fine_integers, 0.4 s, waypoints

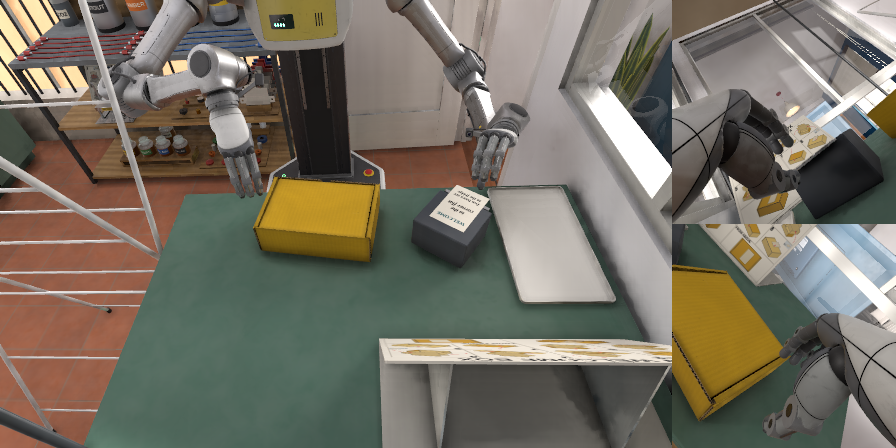R 659 -68 126, 9 2 -100, 94 32 10, 75, tips 11 6 133, 25 97 135, 6 97 135, -12 97 131. L 649 422 91, 83 -33 -45, -37 27 -89, 29, tips 15 -28 134, 25 -73 135, 7 -73 135, -11 -74 131. Base. Camera 1301 173 690, -66 -7 -75, -3 100 -7
65884,-6767,12554,17954,24980,1124,7476,1129,574,13345,2494,9682,13537,629,9658,13534,-1179,9718,13137,64933,42161,9120,-11454,19179,-10919,2909,1484,-2807,13434,2466,-7339,13528,671,-7332,13516,-1118,-7398,13133,0,0,0

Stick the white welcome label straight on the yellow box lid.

65897,-6890,12596,17967,25071,1082,7479,1141,674,13390,2494,9682,13537,629,9600,13526,-1177,9734,13138,65019,42347,9052,-11412,19255,-10818,2871,1471,-2804,13398,2466,-7345,13526,622,-7348,13519,-1119,-7447,13136,5,-5,-2
